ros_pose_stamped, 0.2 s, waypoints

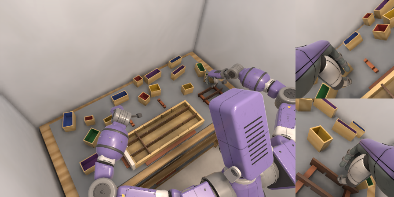R 644 -330 102, -1 0 -100, 96 28 -1, 20, tips 15 29 124, 24 64 126, 6 64 126, -10 40 67. L 572 298 185, -1 0 -100, -100 0 1, 14, tips 14 -28 124, 21 -56 125, 4 -57 126, -10 -40 66. Base. Camera 41 379 1104, 53 -23 -81, -40 -92 0
right_pose: {position: {x: 0.6436, y: -0.3302, z: 0.1015}, orientation: {x: -0.599, y: -0.801, z: 0.001, w: 0.003}}
right_gripper: {position: 0.0198}
right_thumb: {thumb_x: 0.0149, thumb_y: 0.0295, thumb_z: 0.1242}
right_index: {index_x: 0.0238, index_y: 0.0643, index_z: 0.1256}
right_middle: {middle_x: 0.0062, middle_y: 0.0644, middle_z: 0.1258}
right_ring: {ring_x: -0.0098, ring_y: 0.0403, ring_z: 0.0665}
left_pose: {position: {x: 0.5724, y: 0.2981, z: 0.1852}, orientation: {x: 0.706, y: -0.708, z: -0.001, w: 0.004}}
left_gripper: {position: 0.0140}
left_thumb: {thumb_x: 0.0139, thumb_y: -0.0277, thumb_z: 0.1240}
left_index: {index_x: 0.0210, index_y: -0.0563, index_z: 0.1251}
left_middle: {middle_x: 0.0037, middle_y: -0.0571, middle_z: 0.1258}
left_ring: {ring_x: -0.0100, ring_y: -0.0402, ring_z: 0.0663}
base: {forward: 0.0000, left: 0.0000, turn_left: 0.000}

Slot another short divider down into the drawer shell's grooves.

right_pose: {position: {x: 0.6441, y: -0.3293, z: 0.0895}, orientation: {x: -0.598, y: -0.802, z: 0.001, w: 0.001}}
right_gripper: {position: 0.0194}
right_thumb: {thumb_x: 0.0151, thumb_y: 0.0296, thumb_z: 0.1243}
right_index: {index_x: 0.0233, index_y: 0.0645, index_z: 0.1256}
right_middle: {middle_x: 0.0062, middle_y: 0.0645, middle_z: 0.1258}
right_ring: {ring_x: -0.0103, ring_y: 0.0403, ring_z: 0.0664}
left_pose: {position: {x: 0.5724, y: 0.2983, z: 0.1850}, orientation: {x: 0.705, y: -0.709, z: 0.000, w: 0.004}}
left_gripper: {position: 0.0142}
left_thumb: {thumb_x: 0.0140, thumb_y: -0.0281, thumb_z: 0.1248}
left_index: {index_x: 0.0210, index_y: -0.0565, index_z: 0.1252}
left_middle: {middle_x: 0.0037, middle_y: -0.0569, middle_z: 0.1250}
left_ring: {ring_x: -0.0100, ring_y: -0.0395, ring_z: 0.0663}
base: {forward: 0.0000, left: 0.0001, turn_left: 0.000}
